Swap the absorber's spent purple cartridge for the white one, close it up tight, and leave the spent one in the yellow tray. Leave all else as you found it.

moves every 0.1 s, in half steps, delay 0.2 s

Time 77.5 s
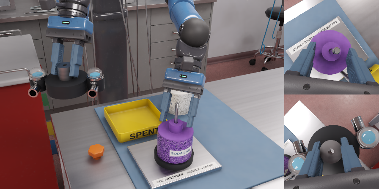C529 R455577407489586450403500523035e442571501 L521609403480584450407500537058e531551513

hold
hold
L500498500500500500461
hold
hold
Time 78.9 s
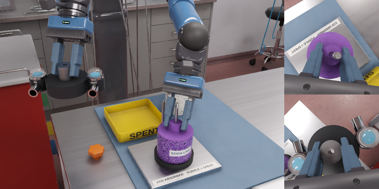C529 R455577407489586450403500523035e442571500 L521610403480584450407500537034e531549511

L499404502
L499392502
L500392500
L500394500
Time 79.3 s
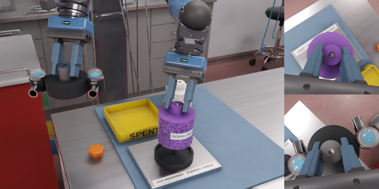C529 R455577407488586450403500523035e442571500 L521594403480584450407500537034e531550512

L500396500
L500412500
L499430502
L491450510498502499500
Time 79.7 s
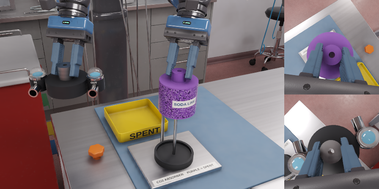C529 R455577407489586450403500523035e442571500 L521573402480584450407500537034e531547509

L478464519498504499500
L467484528500506500500
L462500533500508500500
L451514542500512500500
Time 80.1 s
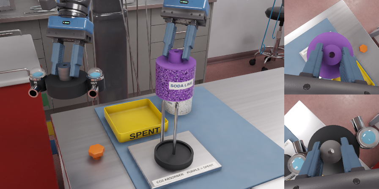C529 R455577407488586450403500523035e442571500 L517564405479584450408500539034e530545508

L437524555500516500500
L438532568500516500500
L444540574499516502500
L458548577499516502500
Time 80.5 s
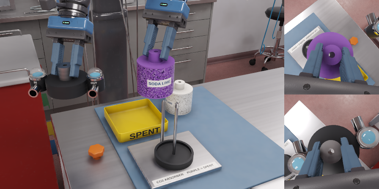C529 R455577407488586450403500523035e442571500 L505568415475584453412500548034e526551514

L469556581500516500500
L480560580500514500500
L484562579499514502500
L489568570499512502500
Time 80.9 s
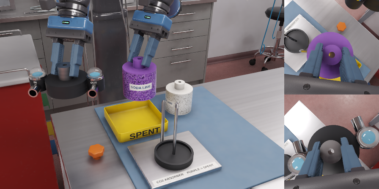C529 R455577407489586450403500523035e442571500 L497581432469584456419500558034e524562528

L492574558500508500500
L494566538500506500500
L497552518
L500528506
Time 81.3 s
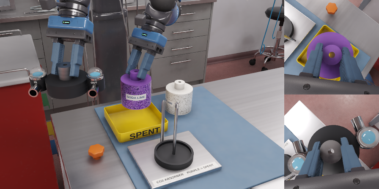C529 R455577407489586450403500523035e442571500 L494597446465584458423500564034e526570545

L501508502
hold
hold
hold
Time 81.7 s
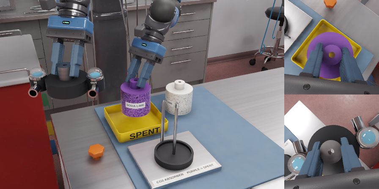C529 R455577407489586450403500523035e442571500 L494603447464584459424500565034e526572548

hold
hold
L499494504
hold
hold
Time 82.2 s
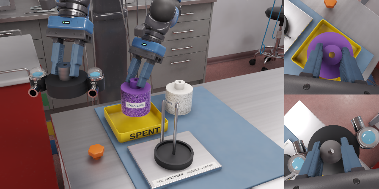C529 R455577407489586450403500523035e442571500 L494603447465584459424500565034e526572548

L499518502
L500540500
L501544502
L501538502
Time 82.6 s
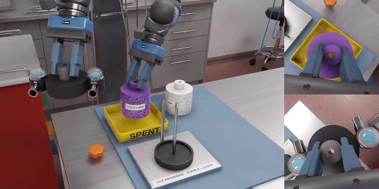C529 R455577407489586450403500523035e442571500 L494606447465584459424500565034e526572549

L501528502
L501516502
L501506504
hold
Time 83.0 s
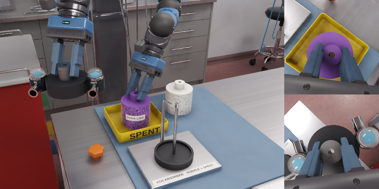C529 R455577407489586450403500523035e442571500 L494614446465584459424500565034e526572550

hold
L499498502
L500500500500500500525
hold
L499500502
hold
